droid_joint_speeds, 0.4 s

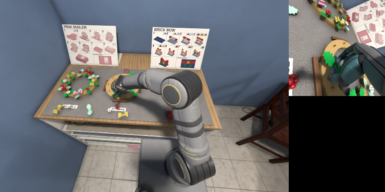R joints -21 33 26 99 -43 18 33, 440 364 907, 0 -2 -100, 73 69 -1, 6, tips 15 26 90, 15 52 91, 5 37 56. Torso joints 541. Base. Camera 12 164 1502, 58 3 -81, 6 -100 0

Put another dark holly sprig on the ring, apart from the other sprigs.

[0.04, 0.09, 0.08, -0.09, 0.03, 0.05, -0.17, 0.97, 0.000, 0.000, 0.000, 0.000, 0.000, 0.000, 0.000, 0.000, 0.000, 0.000, 0.000, 0.000, 0.000]
